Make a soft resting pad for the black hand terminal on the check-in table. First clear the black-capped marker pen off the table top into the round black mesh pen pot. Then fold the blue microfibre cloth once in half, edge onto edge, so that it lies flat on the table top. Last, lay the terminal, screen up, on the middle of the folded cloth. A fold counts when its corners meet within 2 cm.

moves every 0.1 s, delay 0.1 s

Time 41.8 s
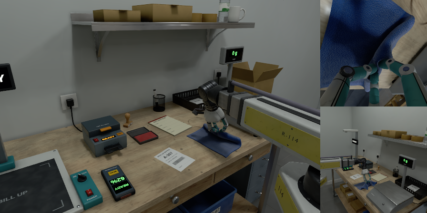C522 R569626481531591526575460552009t500499642i515511647m485511647e560569442

R496500497
hold
hold
R500500500
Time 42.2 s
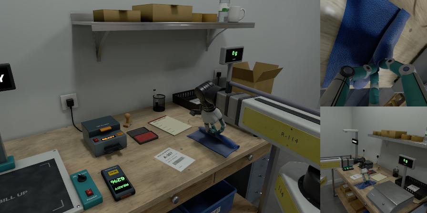C522 R568626480531592525576460552009t500499642i515511647m485511647e560569442

hold
R499500499
R498501497499500501500
R497502495498500502500
R496502494
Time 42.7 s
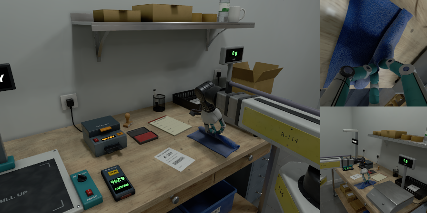C522 R567626478530592524576462552009t500499642i515511647m485511647e560569441

R496501494
R497501496
hold
hold
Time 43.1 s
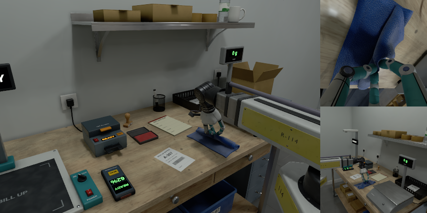C522 R566626477530593524576462553009t500499642i515511647m485511647e559570440

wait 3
R500500502
R499500503
hold
R500500501
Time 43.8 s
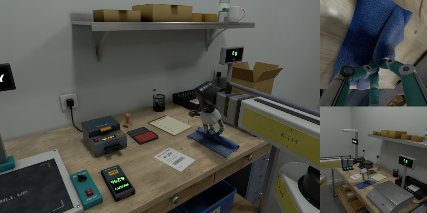C522 R566626477530593524576462553009t500499642i515511647m485511647e559570441

hold
hold
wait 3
Rt500487504i509503499m492503499
Rt500489501i510503500m490504500
